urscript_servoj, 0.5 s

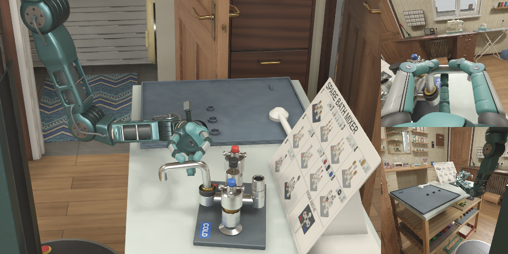R joints 19 10 92 -109 -38 -144, 466 -348 152, -4 -100 0, -82 3 -57, 24, tips 0 -21 150, 16 9 151, -18 10 152. Torso joints 606. Base. Camera 468 -1631 956, 0 88 -48, 100 -1 -1
servoj([0.3284, 0.1731, 1.6116, -1.9102, -0.6651, -2.5181])
rq_move(214)
set_thumb([0.000, -0.021, 0.150])
set_index([0.016, 0.009, 0.151])
set_middle([-0.018, 0.010, 0.152])
set_torso([0.606])
set_base([0.000, 0.000, 0.0000])

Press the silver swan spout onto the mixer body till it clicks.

servoj([0.3261, 0.1787, 1.6061, -1.8960, -0.6687, -2.5348])
rq_move(249)
set_thumb([0.000, -0.001, 0.140])
set_index([-0.011, -0.006, 0.132])
set_middle([0.014, -0.007, 0.129])
set_base([0.000, 0.000, 0.0005])
